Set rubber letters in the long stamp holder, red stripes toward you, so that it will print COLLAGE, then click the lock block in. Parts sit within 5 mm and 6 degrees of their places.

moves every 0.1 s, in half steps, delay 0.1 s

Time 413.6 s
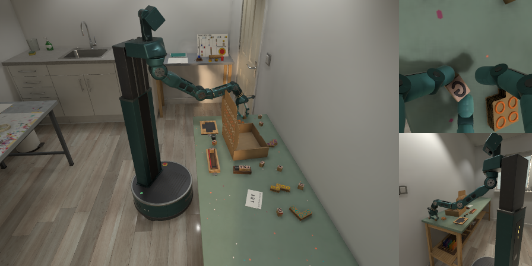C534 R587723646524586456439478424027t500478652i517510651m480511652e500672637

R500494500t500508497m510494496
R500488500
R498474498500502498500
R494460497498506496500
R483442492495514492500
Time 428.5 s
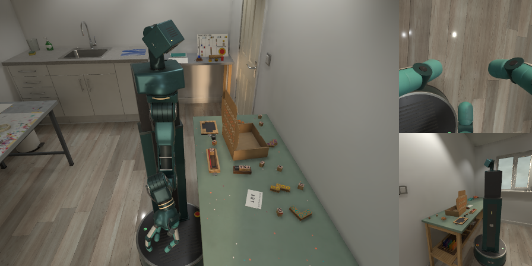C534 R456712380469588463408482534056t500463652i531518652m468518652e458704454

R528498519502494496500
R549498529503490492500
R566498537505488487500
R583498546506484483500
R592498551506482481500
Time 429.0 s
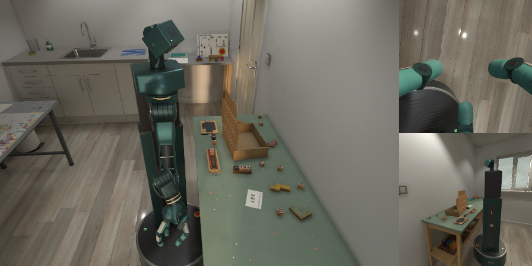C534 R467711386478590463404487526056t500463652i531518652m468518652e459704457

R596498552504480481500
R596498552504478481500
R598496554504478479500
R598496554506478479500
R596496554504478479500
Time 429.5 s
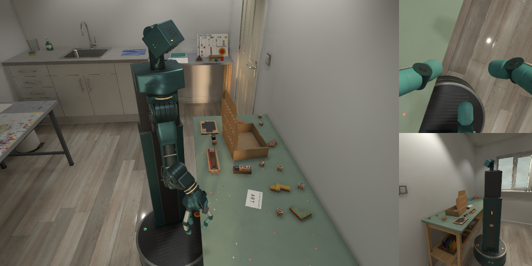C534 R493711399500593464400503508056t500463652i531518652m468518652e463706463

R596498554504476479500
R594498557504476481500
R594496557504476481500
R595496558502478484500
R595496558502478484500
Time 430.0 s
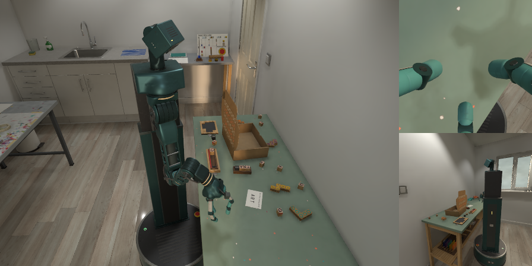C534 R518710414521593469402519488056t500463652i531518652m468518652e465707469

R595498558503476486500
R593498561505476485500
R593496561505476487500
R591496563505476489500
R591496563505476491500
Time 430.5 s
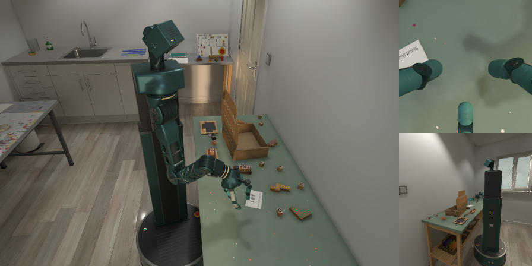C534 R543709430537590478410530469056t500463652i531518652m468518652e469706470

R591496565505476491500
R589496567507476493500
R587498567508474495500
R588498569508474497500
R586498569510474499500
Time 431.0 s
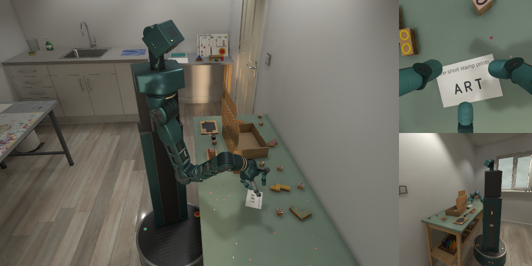C534 R566708447545589492420536452056t500463652i531518652m468518652e479704468

R586496571512474499500
R584496572512474501500
R582498574514474501500
R582500576514472503500
R580500576516472502500
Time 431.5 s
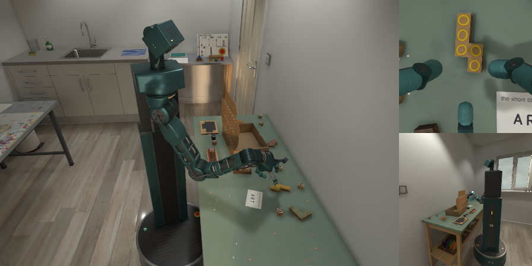C534 R588708467543589512432541439056t500463652i531518652m468518652e496698467

R579500578518472502500
R577502580518472502500
R573504579518472502500
R564506572518476502500
R555508561516480500500
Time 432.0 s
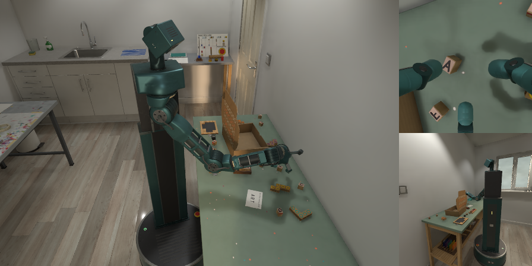C534 R608708488534587535447549431056t500463652i531518652m468518652e514686468

R541508544512486501500
R527508527508490499500
R511504513
hold
hold
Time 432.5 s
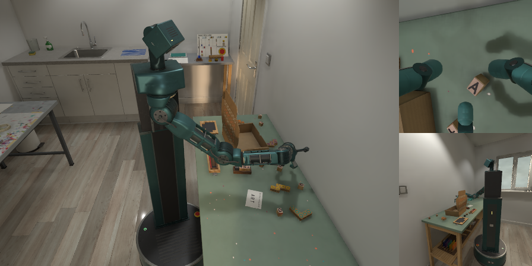C534 R616710497530584545453554430056t500463652i531518652m468518652e525675469

hold
R491510509
R482520520
R478536524
R482544520502502500500
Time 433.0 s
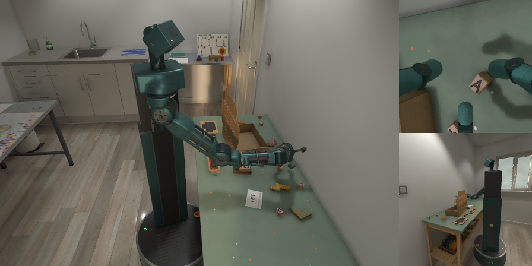C534 R613713499530584545453554430056t500463652i531518652m468518652e523677470

R487546511
R494538505
R500526500
R500514500
R500506500
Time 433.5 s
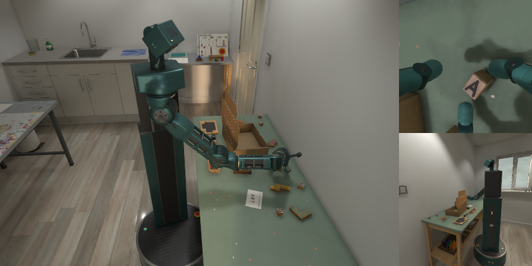C534 R611722501531584545453555431056t500463652i531518652m468518652e520681472

hold
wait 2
Ri496497501m504497501
hold
Ri496497501m504497501
Ri495497501m505497501
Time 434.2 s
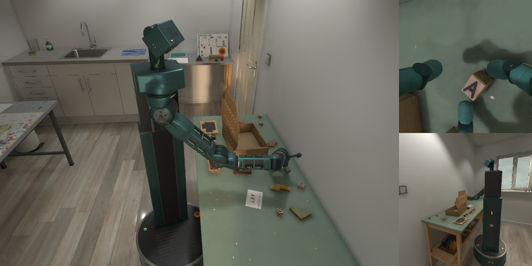C534 R611723501531584545453555431053t500463652i529517653m471517653e520681472

Ri495497501m505497501
hold
Ri495497501m505497501
Ri495497500m505497500
Ri494497500m506497500
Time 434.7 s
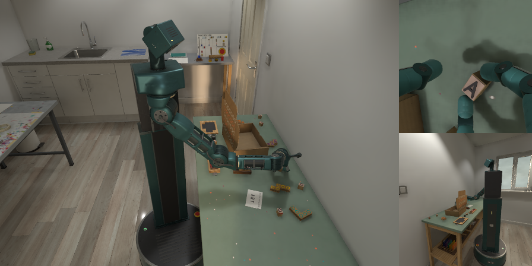C534 R611723501531584545453555431043t500463652i523513654m477513654e520681472

Ri493496499m507496499
Ri493496499m507496499
Ri492496498m508496498
hold
R500494500
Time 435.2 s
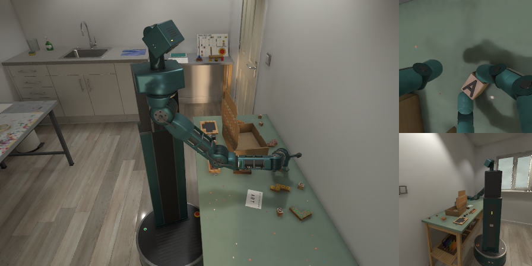C534 R611723501531584545453555431037t500464652i519511655m481511655e520681472

R500488498
R491478495498496500500
R479472490498492502500
R456466480498486504500
R433466473497482506500
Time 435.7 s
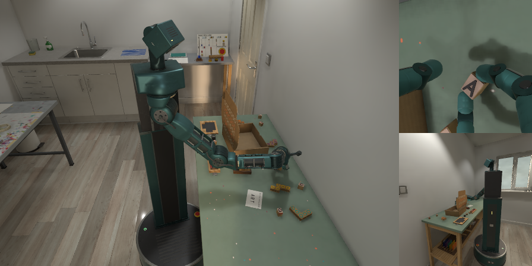C534 R609719500529584545454554429037t500464652i519511655m481511655e519681471

R412468467497476508500
R402468464499470514500
R397468460502468520500
R399466458506470523500
R403462454510480521500
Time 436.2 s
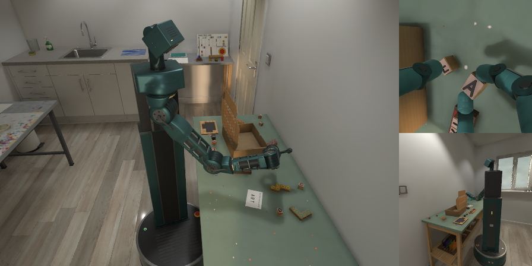C534 R587710492512587549466550420037t500464652i519511655m481511655e513686466

R404460450516490514500
R399462456516500502500
R390468469515508490500
R385478492510510481500
R385488516507508475500
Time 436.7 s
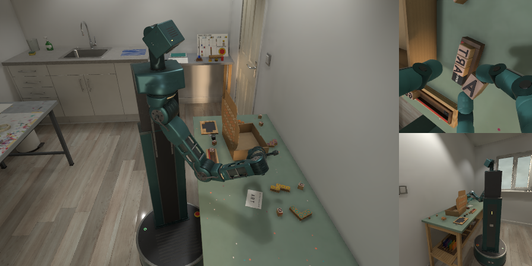C534 R562701482504581558468556424037t500464652i519511655m481511655e500694460

R392498541503502474500
R400504561501496476500
R411510576498490478500
R423514587494484483500
R433520593492480485500
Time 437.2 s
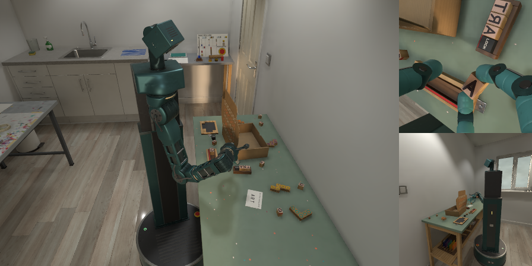C534 R536700493522577559481563425037t500464652i519511655m481511655e473706472

R440522597493478489500
R446524598491478491500
R454524599489476493500
R463524590491476495500
R470522576494480497500
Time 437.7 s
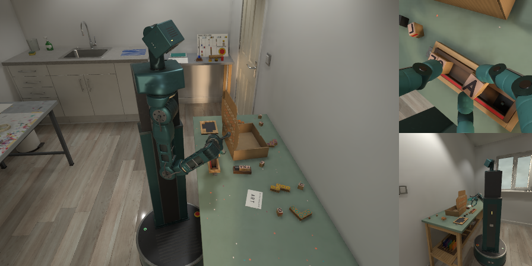C534 R521706518519580556502557418037t500464652i519511655m481511655e457708481

R478518557496484498500
R486512538498490498500
R494506519500494500500
hold
R500500500
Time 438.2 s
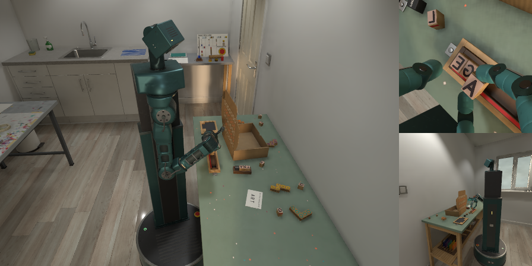C534 R515710531514583555513553416037t500464652i519511655m481511655e454708480

hold
R500502500502500500500
R500510498504500500500
R500520496508500501500
R500528496
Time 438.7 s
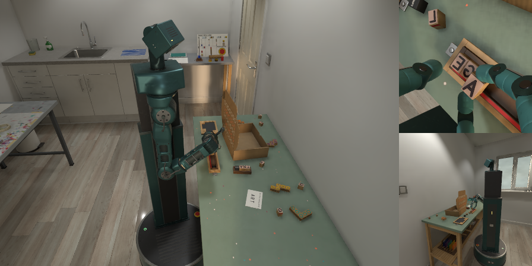C534 R515711531514581557513555418037t500464652i519511655m481511655e453708480

R500526498
R500522500
R500516500
R500510500
hold
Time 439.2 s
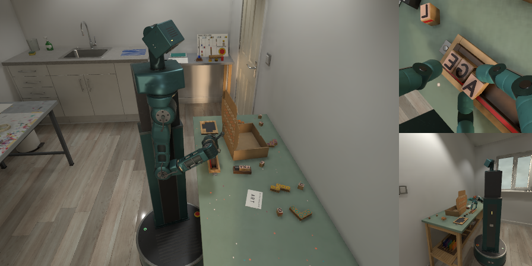C534 R515717531513580558513557419037t500464652i519511655m481511655e450707480

R498502498500500502500
R498502498503500506500
R500502498503498514500
R506502499504498522500
R510504499504500524500
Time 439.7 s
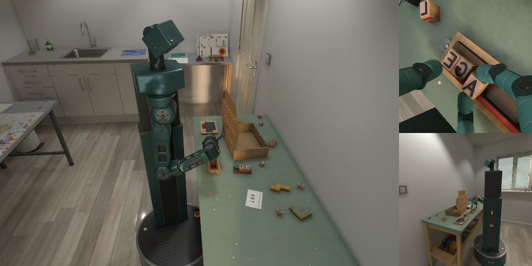C534 R515718530508580560510559420037t500464652i519511655m481511655e450707480

R510506501504500522500
R504506502503500514500
R502506504
R501506506498500500500
R501504506494500499500
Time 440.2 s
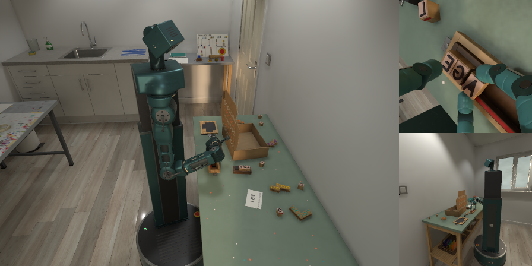C534 R516719531497578562502562422037t500464652i519511655m481511655e456708481

hold
hold
hold
Ri506503500m494504500
Rm494503500
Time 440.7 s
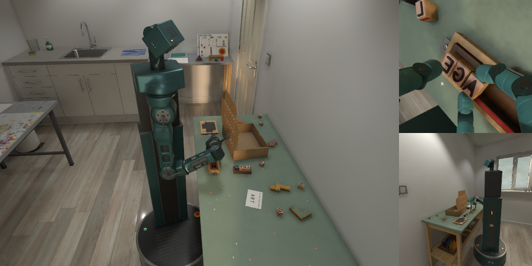C534 R516719531498580560502560420037t500464652i519511655m481511655e457708481

hold
Ri504502499m497502499
hold
Ri501501498m499501498
Rm500500498
hold
Ri500500499
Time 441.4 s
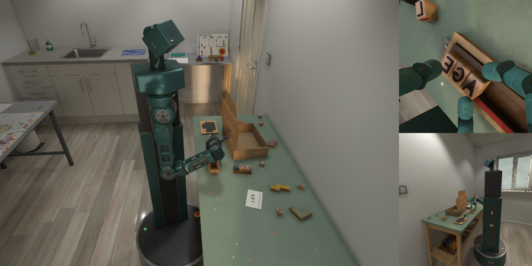C534 R516719531498580560502560420047t500463652i525515653m475514653e456708481

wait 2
R500488500i506504500m493504500
R500476500
R498464498498498496500
R493462495495494490500
R485470488492490481500
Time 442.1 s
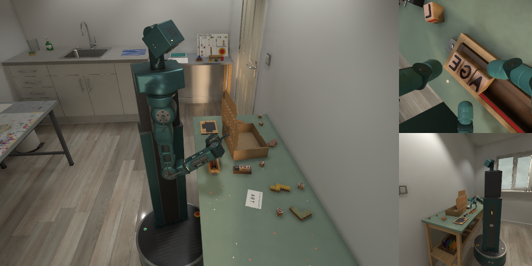C534 R516714531499581559504559419056t500463652i531518653m469518653e458708481

R476486480487488473500
R474500479487488473500
R476504480490488477500
R482504486492490483500
R489502489495494488500
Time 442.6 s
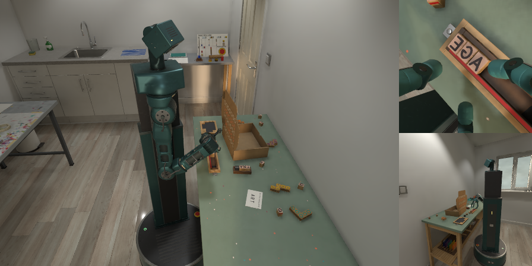C534 R511712526511585552524548416056t500463652i531518653m468518653e454708480

R493502495497496494500
hold
hold
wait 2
B494500501
B485500504
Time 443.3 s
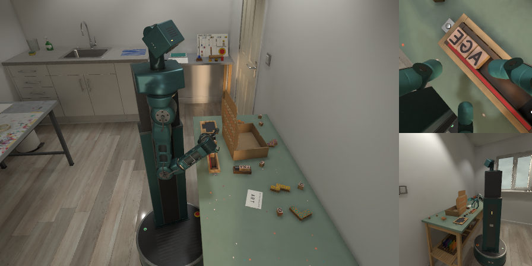C534 R510712525513585550528546415056t500463652i531518653m468518653e452707481

B473500508
B463500511
B453499514
B445499517
B438499519
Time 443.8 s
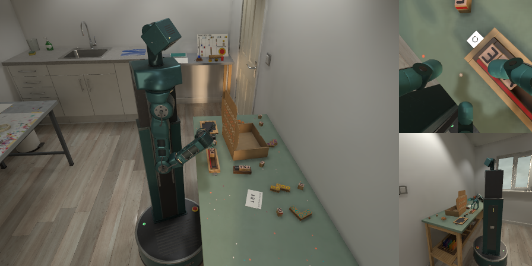C534 R505712540511585551530546416056t500463652i531518653m468518653e448707494

B433499519
B430499521
B429499521
R500500500 B429498521
B432498521
